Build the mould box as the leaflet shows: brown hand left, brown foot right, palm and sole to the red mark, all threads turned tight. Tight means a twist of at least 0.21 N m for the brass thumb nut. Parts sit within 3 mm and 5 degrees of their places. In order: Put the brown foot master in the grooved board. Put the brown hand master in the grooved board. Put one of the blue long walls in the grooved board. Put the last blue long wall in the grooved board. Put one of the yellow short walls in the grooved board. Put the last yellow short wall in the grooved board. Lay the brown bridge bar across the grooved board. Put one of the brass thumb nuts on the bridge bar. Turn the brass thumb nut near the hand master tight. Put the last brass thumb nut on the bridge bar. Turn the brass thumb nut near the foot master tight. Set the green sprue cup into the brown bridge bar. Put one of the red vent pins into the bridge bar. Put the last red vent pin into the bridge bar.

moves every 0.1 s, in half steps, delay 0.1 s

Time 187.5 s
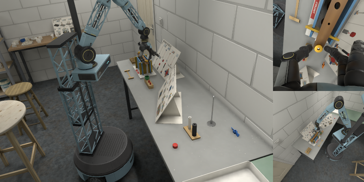C531 R501711735499600500577501564038t500468676i530616664m500529678r470623658e444549698

R499500499500400500500i500505496
R500500500501400501500i500505496
R500498500501400501500i500505496
R500498500500400500500i500504496
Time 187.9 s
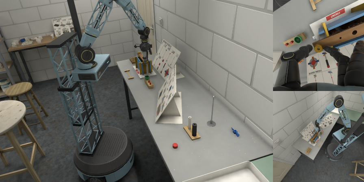C531 R501711735499600499510501599038t500468676i530621661m500529678r470623658e449549690

R500500500501400499500e520506469
R500500500501400499500i500503497
R499500499500398500500
R499502499500400500500i500503497m500499500
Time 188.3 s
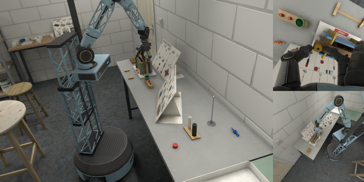C531 R501711735500600499438501578038t500468676i530621660m500529678r470623658e454550682

R500504500500414500500t500504500m500495500
R500504500500432500500t500507500
R500502500500460500500t500510500m500494500
R500500500501486501500t500505500i500504496m500494500
